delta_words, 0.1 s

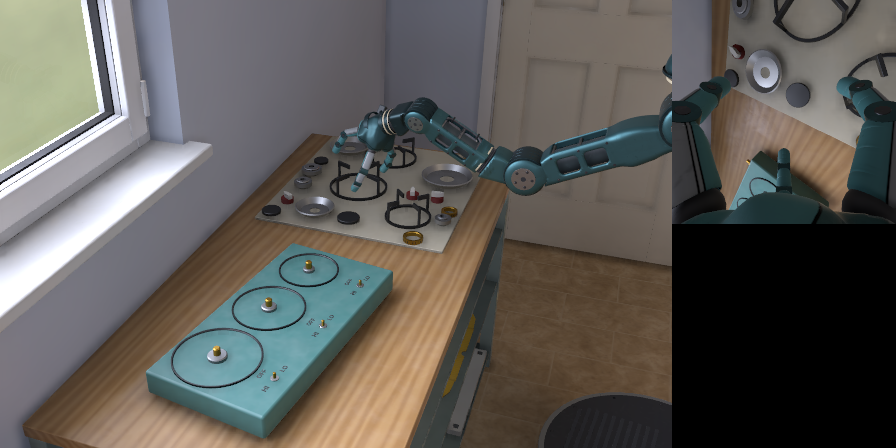R 49 845 1771, -37 89 26, 72 45 -52, 130, tips 0 -74 152, 63 37 152, -63 37 152. Base. Camera 1004, 0 49 87, 100 1 0

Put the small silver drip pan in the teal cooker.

R down 9 tipaway 0 open 1t500500500i500500500m500500500
